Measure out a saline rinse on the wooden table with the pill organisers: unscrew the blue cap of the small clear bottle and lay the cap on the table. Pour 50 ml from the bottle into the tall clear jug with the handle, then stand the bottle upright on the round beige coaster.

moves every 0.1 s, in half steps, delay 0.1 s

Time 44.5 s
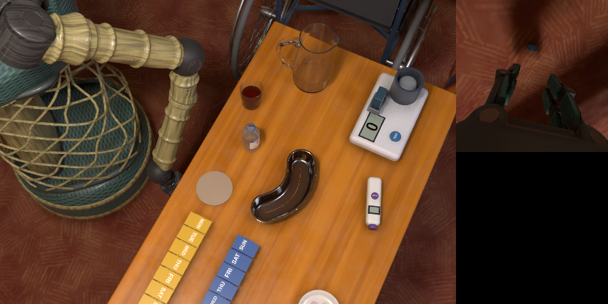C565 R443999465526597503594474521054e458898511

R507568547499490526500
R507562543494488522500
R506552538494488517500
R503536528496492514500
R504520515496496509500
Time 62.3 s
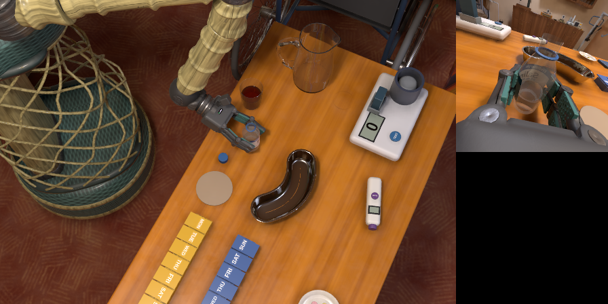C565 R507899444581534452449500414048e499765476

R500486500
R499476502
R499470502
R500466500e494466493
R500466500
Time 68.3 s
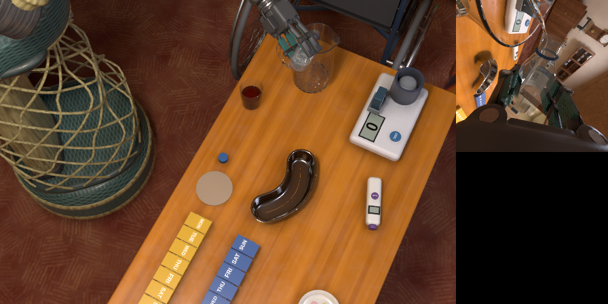C565 R542846480558534426545411494048e468713526

hold
R499500502502500496500
R498500504505502494500
R496500503510506487500e502496490
R495498502515508483500
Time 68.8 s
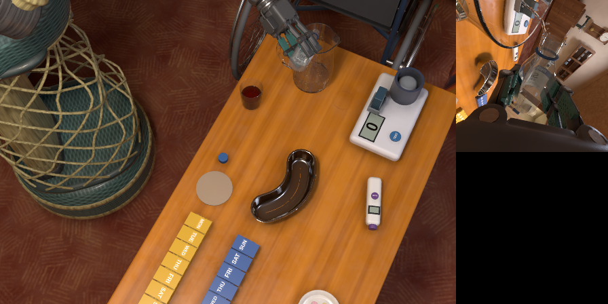C565 R542846480559534427541409491048e468713526

R494500504517510477500
R493500506519512474500
R493500506521512474500e504498491
R493500501521512474500e504494486
R492504498522512473500
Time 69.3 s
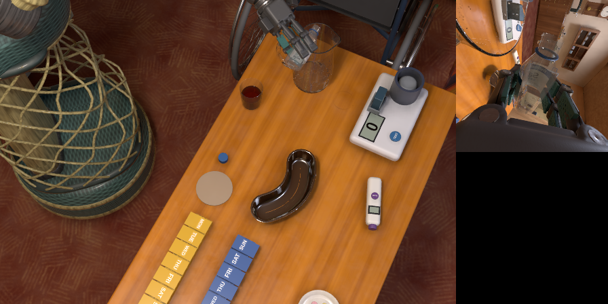C565 R541846481559534427518406471048e468712524

R489508495522514471500
R487510490522514471500e511504485
R484514482522516471500e514506480
R480520473523518469500e517512482
R478526468524518467500e520518481
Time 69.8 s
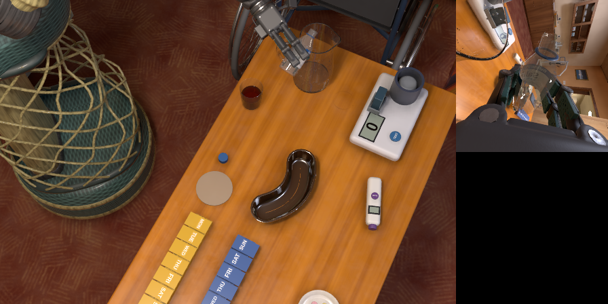C565 R537849478558534426487414451048e470713521

R477532465524520467500e524524478
R474538461521522468500e529530476
R474542457521524468500
R471544453521524468500
R467542452519526469500
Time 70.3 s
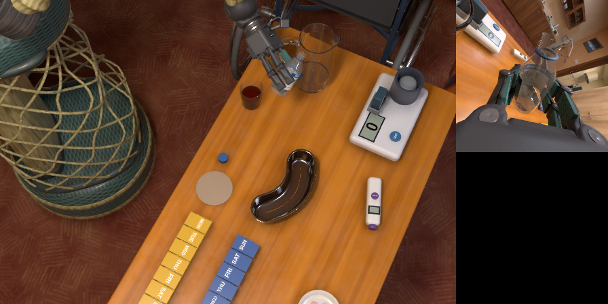C565 R530859467553534422452436440048e477720515

R460540448516528470500e529536465
R450534441513530471500e528536463
R442532435511534472500e527532462
R437526431508536473500e525530461
R434524429507536475500e523528456
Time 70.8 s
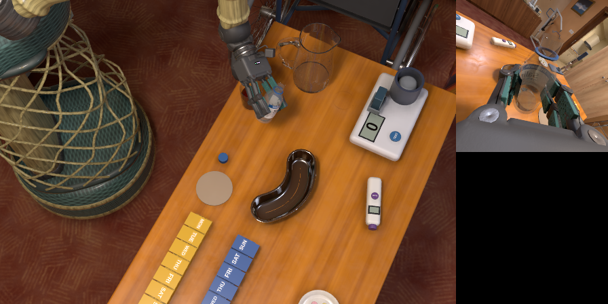C565 R517869451538532413422461452048e485730506

R433522431507536475500e521524450
R431524430507538475500e520526448
R432524429507536475500e518522442
R434526429507536475500e517522435
R436528433506532477500e516524437
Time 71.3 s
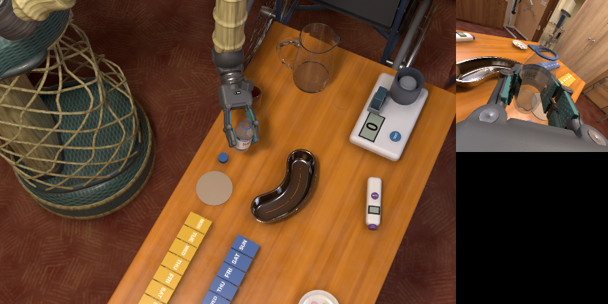C565 R499876431515532406403486480048e491737492

R441530437504526482500e515526445
R445536443504520486500e514534451
R451540449503512493500e513540462
R461538455502506496500e513542473
R470536466e511540481
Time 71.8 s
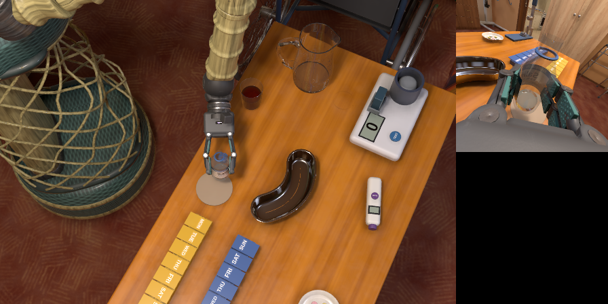C565 R485886415501534406400499499048e495745478

R478526476e508530488
R487516485e504520491
R494506495
hold
R499498502
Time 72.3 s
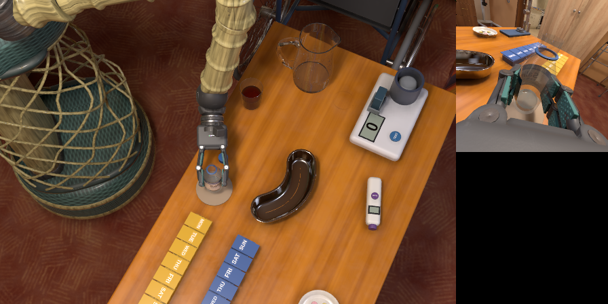C565 R480891410501534406400500499048e497753475

hold
hold
hold
hold
hold
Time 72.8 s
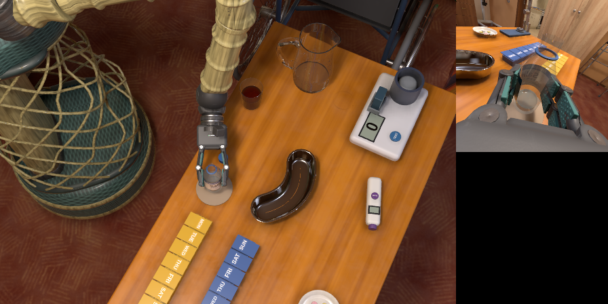C565 R480891410501534406400500499048e497753475

hold
hold
hold
hold
hold
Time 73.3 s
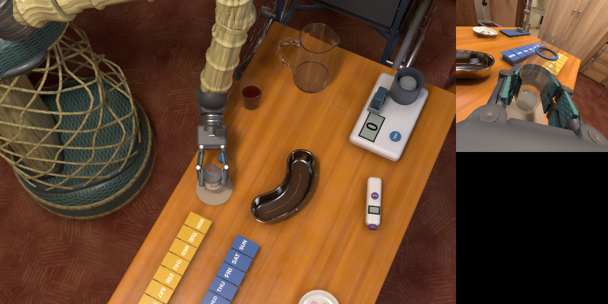C565 R480891410501534406400500499048e497753475

hold
hold
hold
hold
hold
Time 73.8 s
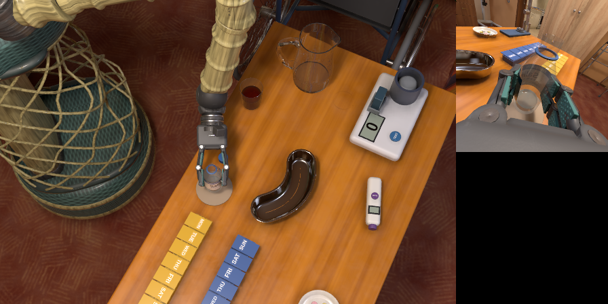C565 R480891410501534406400500499048e497753475

hold
hold
hold
hold
hold
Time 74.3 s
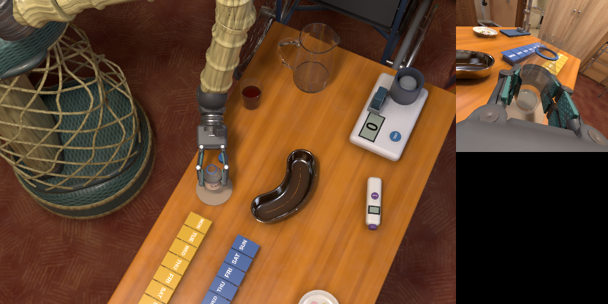C565 R480891410501534406400500499048e497753475

hold
hold
hold
R500504500
R500510500
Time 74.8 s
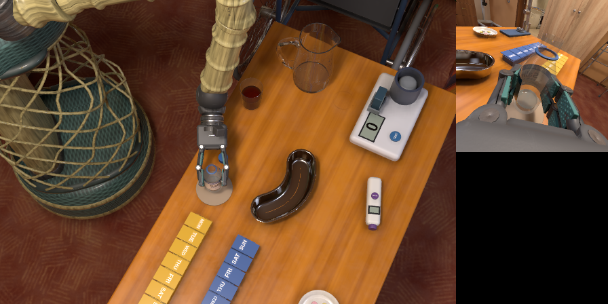C565 R480891410501534406400500499048e497753475

R499518502
R501522503
R501524503
R501520503
R499514502
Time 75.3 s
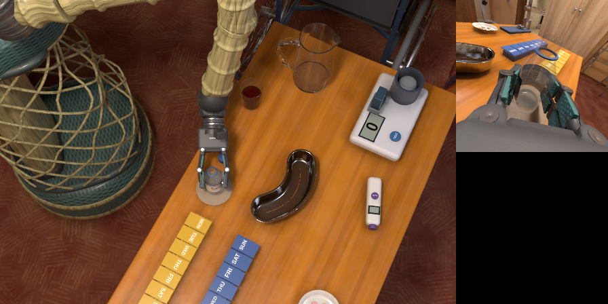C565 R481897410501534406400500499048e498758476

R500506500500500500532e502504492
hold
R500502500
hold
hold
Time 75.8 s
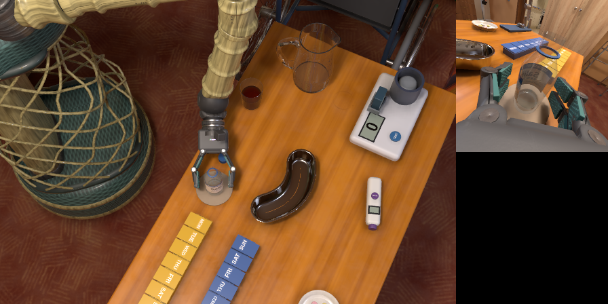C565 R481898410501534406400500499080e498760475

hold
hold
hold
hold
hold
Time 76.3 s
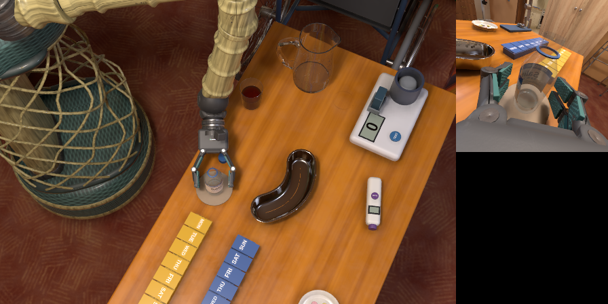C565 R481898410501534406400500499080e498760475

R499492502500500500507
R499482506500500500510
R499468511503500499500
R500454513504500500500
R500438515512500499500e480414482
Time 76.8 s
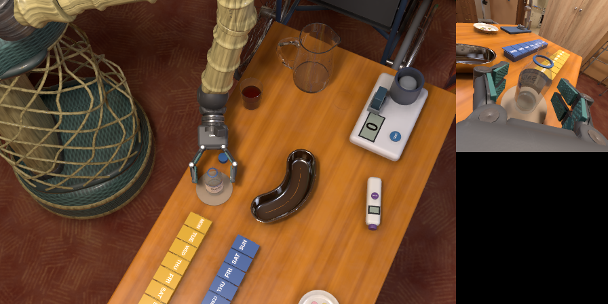C565 R481893412501536407400500499090e498756476

R499428517520500500500e469384468
R499418517530500501500e451358491
R497416516538500500500e437348521
R499418517538500500500e429356496
R500428515533502500500e427374453
